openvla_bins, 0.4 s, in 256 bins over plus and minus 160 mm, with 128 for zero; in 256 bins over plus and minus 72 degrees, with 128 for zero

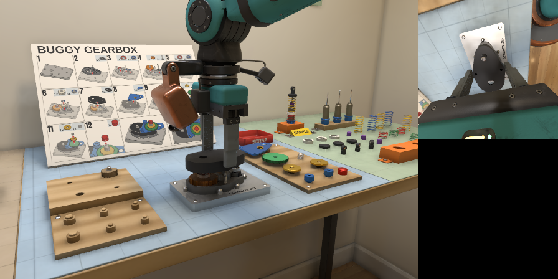R 15 24 572, 0 97 26, 47 23 -85, 69. Camera 1044, 0 -97 -26

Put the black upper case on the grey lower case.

128 143 132 128 128 128 128
